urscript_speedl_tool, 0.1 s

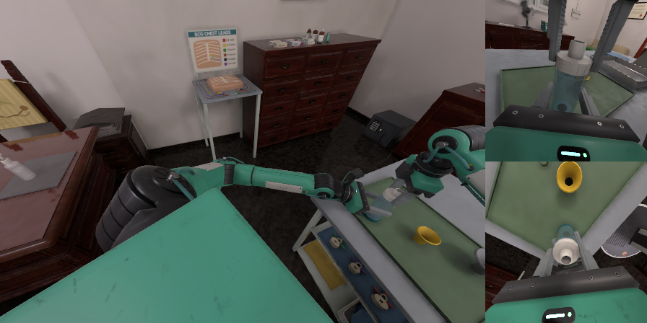R 478 434 283, 0 100 1, -43 0 -90, 50. L 479 502 283, 95 17 -27, -27 -1 -96, 51. Base. Camera 579, 0 71 70, 100 0 0

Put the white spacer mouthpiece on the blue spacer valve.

speedl(in_tool([0.000, -0.001, 0.000, -0.08, 0.03, 1.97]), a=5) # right
rq_move(162) # right
speedl(in_tool([0.000, 0.000, 0.000, 0.00, 0.00, 0.00]), a=5) # left
rq_move(160) # left
set_base([0.000, 0.000, 0.00])
